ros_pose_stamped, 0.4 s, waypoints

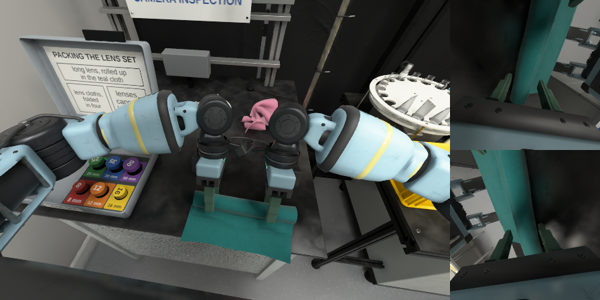R 398 -69 33, -45 1 -89, 89 -2 -45, 54. L 405 70 32, -43 -2 -90, -90 2 43, 54. Base. Head 8 50. Camera 206 11 457, 64 9 -77, 14 -99 0
right_pose: {position: {x: 0.3984, y: -0.0691, z: 0.0327}, orientation: {x: -0.695, y: -0.682, z: 0.158, w: 0.166}}
right_gripper: {position: 0.0537}
left_pose: {position: {x: 0.4049, y: 0.0699, z: 0.0316}, orientation: {x: 0.684, y: -0.695, z: -0.151, w: 0.164}}
left_gripper: {position: 0.0537}
base: {forward: 0.0000, left: 0.0000, turn_left: 0.000}
head: {pan: 0.140, tilt: 0.872}

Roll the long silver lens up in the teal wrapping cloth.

right_pose: {position: {x: 0.3970, y: -0.0698, z: 0.0285}, orientation: {x: -0.695, y: -0.682, z: 0.158, w: 0.165}}
left_pose: {position: {x: 0.4035, y: 0.0698, z: 0.0266}, orientation: {x: 0.684, y: -0.695, z: -0.150, w: 0.164}}
base: {forward: 0.0000, left: 0.0002, turn_left: 0.000}
